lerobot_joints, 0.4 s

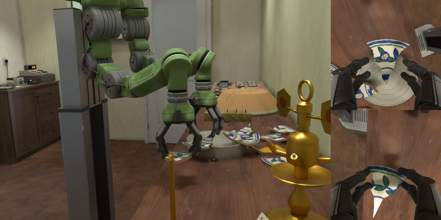R joints 37 -23 80 54 56 -142 8, 397 -436 98, 0 0 -100, 98 18 0, 61, tips 18 -42 147, 18 35 146, -18 43 147, -18 -45 146. L joints -47 23 48 32 46 -128 67, 449 -205 101, 0 -1 -100, -90 44 -1, 75, tips 18 45 147, 18 -46 147, -18 -45 147, -18 45 147. Torso joints 750. Base. Camera 551 -1290 392, -21 96 -19, 98 21 -3
{"right_j1.pos": 37.0, "right_j2.pos": -22.9, "right_j3.pos": 79.5, "right_j4.pos": 53.6, "right_j5.pos": 55.6, "right_j6.pos": -142.0, "right_j7.pos": 8.1, "right_grip.pos": 48, "right_thumb_x.pos": 18.3, "right_thumb_y.pos": -41.7, "right_thumb_z.pos": 146.5, "right_index_x.pos": 18.4, "right_index_y.pos": 34.9, "right_index_z.pos": 146.1, "right_middle_x.pos": -18.4, "right_middle_y.pos": 42.9, "right_middle_z.pos": 146.5, "right_ring_x.pos": -18.4, "right_ring_y.pos": -45.0, "right_ring_z.pos": 146.4, "left_j1.pos": -47.3, "left_j2.pos": 22.6, "left_j3.pos": 48.2, "left_j4.pos": 32.3, "left_j5.pos": 46.3, "left_j6.pos": -128.1, "left_j7.pos": 67.5, "left_grip.pos": 59, "left_thumb_x.pos": 18.3, "left_thumb_y.pos": 45.1, "left_thumb_z.pos": 146.6, "left_index_x.pos": 18.4, "left_index_y.pos": -45.5, "left_index_z.pos": 146.8, "left_middle_x.pos": -18.4, "left_middle_y.pos": -44.6, "left_middle_z.pos": 146.6, "left_ring_x.pos": -18.4, "left_ring_y.pos": 44.6, "left_ring_z.pos": 146.6, "t1.pos": 750.2, "forward.pos": 0.0, "left.pos": 0.0, "turn_left.pos": 0.0}

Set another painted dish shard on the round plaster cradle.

{"right_j1.pos": 37.0, "right_j2.pos": -23.1, "right_j3.pos": 81.9, "right_j4.pos": 52.1, "right_j5.pos": 57.1, "right_j6.pos": -144.0, "right_j7.pos": 9.6, "right_grip.pos": 36, "right_thumb_x.pos": 18.5, "right_thumb_y.pos": -31.6, "right_thumb_z.pos": 145.4, "right_index_x.pos": 18.4, "right_index_y.pos": 21.0, "right_index_z.pos": 143.3, "right_middle_x.pos": -18.4, "right_middle_y.pos": 24.5, "right_middle_z.pos": 144.3, "right_ring_x.pos": -18.4, "right_ring_y.pos": -25.8, "right_ring_z.pos": 145.0, "left_j1.pos": -47.4, "left_j2.pos": 22.7, "left_j3.pos": 49.4, "left_j4.pos": 31.7, "left_j5.pos": 47.1, "left_j6.pos": -129.4, "left_j7.pos": 68.3, "left_grip.pos": 59, "left_thumb_x.pos": 18.3, "left_thumb_y.pos": 45.2, "left_thumb_z.pos": 146.6, "left_index_x.pos": 18.4, "left_index_y.pos": -46.0, "left_index_z.pos": 146.7, "left_middle_x.pos": -18.4, "left_middle_y.pos": -44.4, "left_middle_z.pos": 146.5, "left_ring_x.pos": -18.4, "left_ring_y.pos": 44.3, "left_ring_z.pos": 146.5, "t1.pos": 750.2, "forward.pos": 0.0, "left.pos": 0.0, "turn_left.pos": 0.0}
